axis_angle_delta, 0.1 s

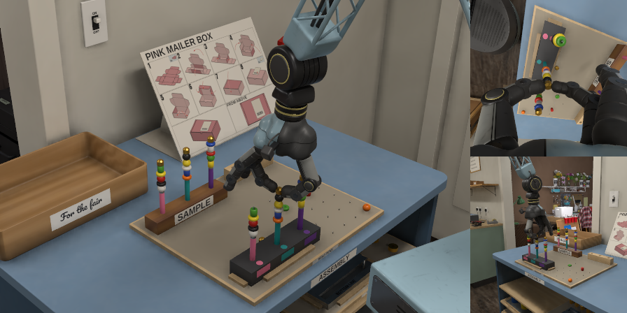R 562 145 170, 7 5 -100, 85 52 9, 10, tips 0 -18 157, 30 96 176, 0 15 159, -30 95 176. Camera -453 796 919, 77 -42 -49, -47 -88 1

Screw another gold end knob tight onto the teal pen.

position: 0.0 0.0 0.0; rotation: 0.00 0.00 -1.00 24.5; gripper: 0.0; thumb: 0.0 0.4 -0.1; index: 0.0 -0.2 0.1; middle: 0.0 -0.7 -0.3; ring: 0.0 0.0 0.0
